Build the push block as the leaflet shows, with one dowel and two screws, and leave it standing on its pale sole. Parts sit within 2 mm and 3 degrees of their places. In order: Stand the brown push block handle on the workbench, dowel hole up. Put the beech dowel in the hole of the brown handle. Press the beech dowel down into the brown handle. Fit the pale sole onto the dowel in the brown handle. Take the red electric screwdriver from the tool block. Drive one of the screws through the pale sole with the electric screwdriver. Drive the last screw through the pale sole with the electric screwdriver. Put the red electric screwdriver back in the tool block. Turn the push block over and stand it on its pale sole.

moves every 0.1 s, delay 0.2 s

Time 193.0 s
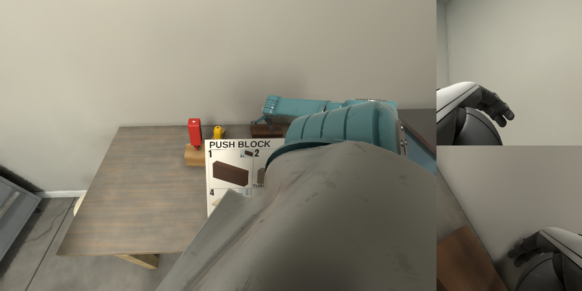C549 R560641408537593504495497600090t515493624i521601626m503597626e582565328 L368560262507557582567558453060t515490624i521416626m504416625e399553143 E445549

Rm501510497 L501501504
Rm501510497 L501501505
Rm501511497
hold
hold
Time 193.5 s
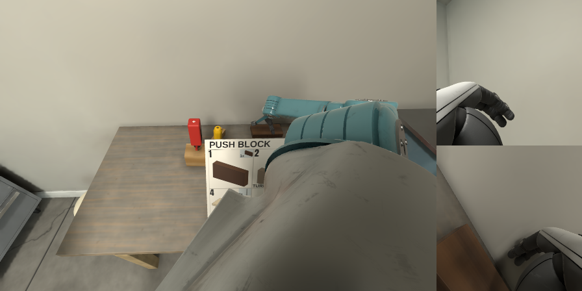C549 R560641407536593505495497600091t515493624i521601626m504599625e582565328 L368560262507557582567558453060t515490624i521416626m504416625e398553143 E445549

R496500502t500503500i500497500m500501499
R495500497t500505501i500497501m500499500
R495499496t500520502i500488502m500492500
Rt501536500i499478502m500486501
Rt502539497i499475501m500485500
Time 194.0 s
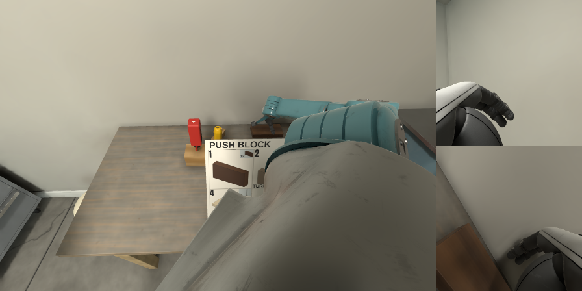C549 R560641406536593504495498600089t515496625i521598626m504601625e582565326 L368560262507558581567558453060t515490624i521416626m504416625e398553142 E445549

Rt500486498i500508498m500503500
hold
Re499493506
Re499482511
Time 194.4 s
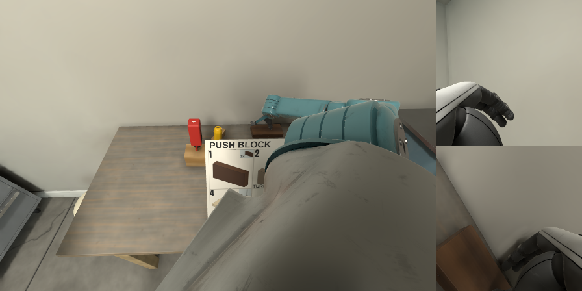C549 R559641405536593502496500600040t516528625i520578628m504587625e582565326 L368560262507558581567558453060t515490624i521416626m504416625e398553142 E445549

Ri500502499e497476515
Re495473516
Re492474517
Re489475518
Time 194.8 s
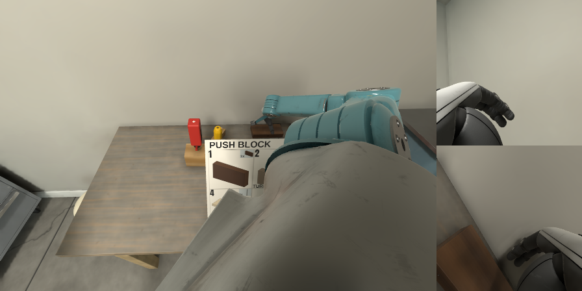C549 R559641405536593502496500600083t515498625i521596626m504597625e582558330 L368560262507558581567558453060t515490624i521416626m504416625e398553142 E445549

Re490478514
Re490484512
hold
hold
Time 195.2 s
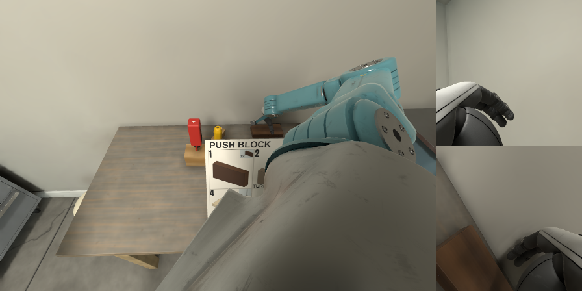C549 R559641405536593502496500600084t515497624i521597625m504597625e578548337 L368560262507558581567558453060t515490624i521416626m504416625e398553142 E445549

R500500500
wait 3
Re502503498
Re503506497
Re505509494
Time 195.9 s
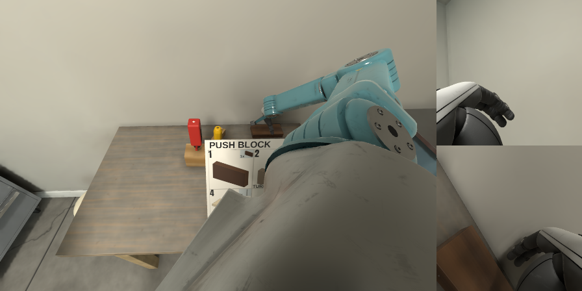C549 R559641405536593502496500600084t515497624i521597625m504597625e577546338 L368560262507558581567558453060t515490624i521416626m504416625e398553142 E445549

R500504500e503508495
R500509500e497506501
R500512500e494505504
R499512501e493504505
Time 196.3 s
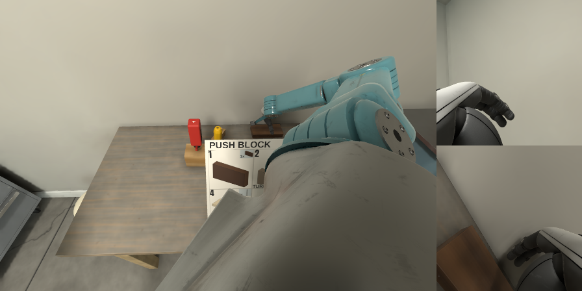C549 R559642405536593502496500600084t515497624i521597625m504597625e578549337 L368560262507558581567558453060t515490624i521416626m504416625e398553142 E445549

R501512501e496507501
R501512500e497512500
R500512500
R500513500
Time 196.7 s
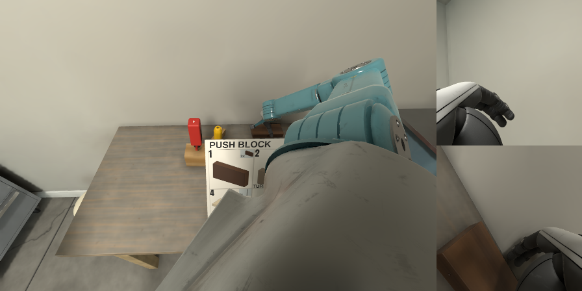C549 R559646405536593502496500600084t515497624i521597625m504597625e576551338 L368560262507558581567558453060t515490624i521416626m504416625e398553142 E445549

R499509500
hold
hold
Ri501500500
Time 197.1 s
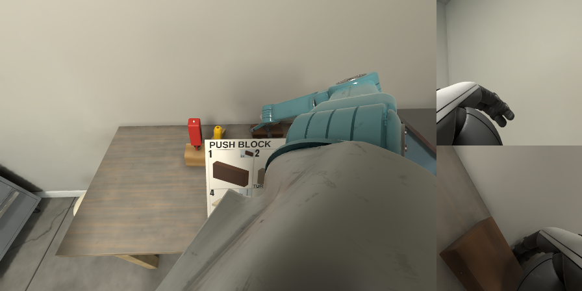C549 R559651405536593502496500600084t515497624i521597625m504597625e576557336 L368560262507558581567558453060t515490624i521416626m504416625e398553142 E445549

hold
Rt500503500i501496500m500497500
R500501500t500505500i501494500m500495500
Rm500495500
Rt500504500i500493501m500495500
Rt500504500i500493501m500495500
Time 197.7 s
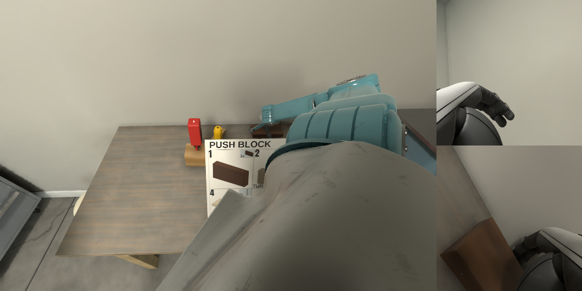C549 R559651406536593502496499600078t515501625i521594625m504593625e576557336 L368560262507558581567558453060t515490624i521416626m504416625e398553142 E445549

Rt500504500m500495500
Rt500504500m500495500
Rt500499500m500495500
Rm499500500
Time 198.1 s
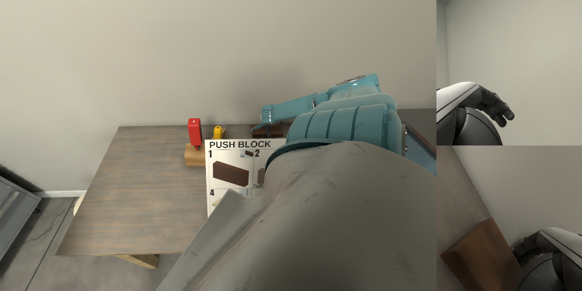C549 R559651406536593503496499600070t516504625i520591625m504588625e576557336 L368560262507558581567558453060t515490624i521416626m504416625e398553142 E445549

Ri501496500m500501500
Ri501500500
Rt500513500i501493500m500495499
Rt501526498i500484500m500490499
Rt502535495i500478499m500487498
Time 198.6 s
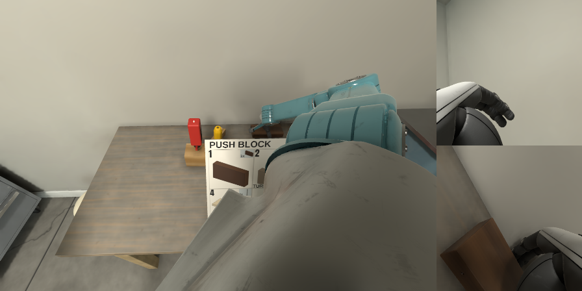C549 R559651406536593503496499600071t516503625i520590625m504588625e576557336 L368560262507557581567558453060t515490624i521416626m504416625e398553142 E445549

Rt501531496m500486498
Rt501532494i500477498m500483497
hold
Rt501532494m501483497
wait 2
R501495498 L500502501499500500500t500501500i500499500m500499500
R501484498 L500505503497500500500
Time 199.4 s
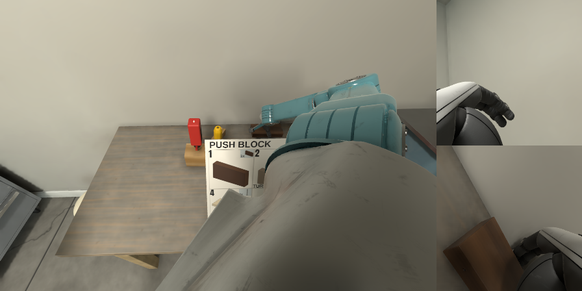C549 R559651406536593503495499600064t516508624i520587625m504587625e576557336 L368560262507558581567558453060t515490624i521416626m504416625e398553142 E445549

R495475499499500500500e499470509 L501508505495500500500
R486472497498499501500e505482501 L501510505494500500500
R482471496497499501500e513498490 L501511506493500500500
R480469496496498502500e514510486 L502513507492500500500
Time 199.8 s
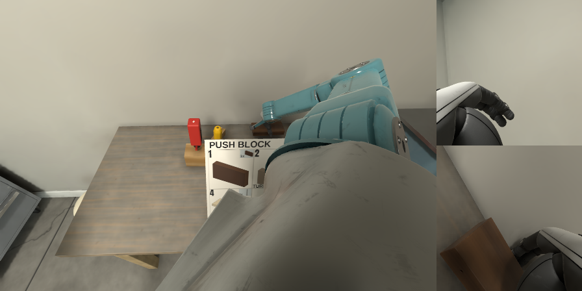C549 R558646405536593502496500600064t516507624i521586626m504586625e576550338 L368562263507561579567556451061t515491624i521415626m504415625e397553143 E445549

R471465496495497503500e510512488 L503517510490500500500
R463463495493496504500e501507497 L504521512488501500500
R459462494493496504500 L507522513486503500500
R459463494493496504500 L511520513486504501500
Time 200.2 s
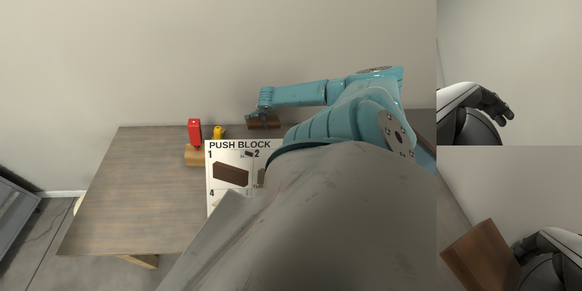C549 R549633403533594498493505600064t516507624i521586626m504586625e581551334 L369568266507569572567550445061t515491624i521415626m504415625e395552147 E445549

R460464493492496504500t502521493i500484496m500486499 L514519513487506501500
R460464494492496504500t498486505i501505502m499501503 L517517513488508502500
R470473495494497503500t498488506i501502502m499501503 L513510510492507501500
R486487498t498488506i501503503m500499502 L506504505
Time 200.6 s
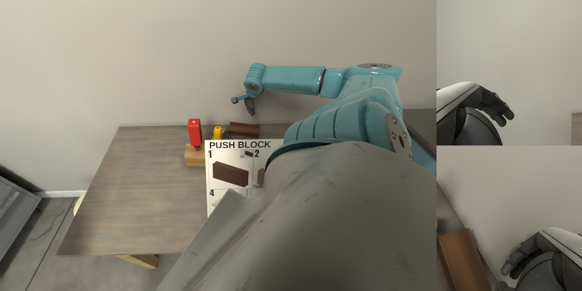C549 R531617400528596489486515598010t517541619i520563623m505569622e578549337 L373577271510582556563538432061t515491624i521415626m504415625e391551155 E445549

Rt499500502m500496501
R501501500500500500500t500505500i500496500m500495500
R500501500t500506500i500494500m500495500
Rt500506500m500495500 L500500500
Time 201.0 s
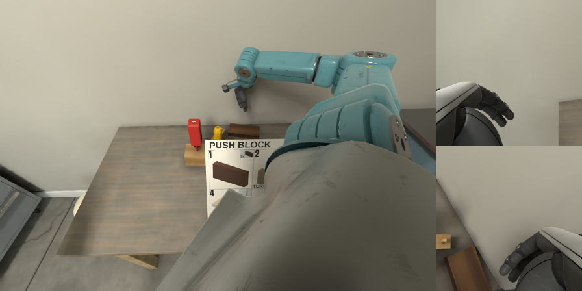C549 R523610399526596485483520597020t515531624i521564626m504566625e574546340 L377580274513586549558534426061t515491624i521415626m504415625e390550159 E445549

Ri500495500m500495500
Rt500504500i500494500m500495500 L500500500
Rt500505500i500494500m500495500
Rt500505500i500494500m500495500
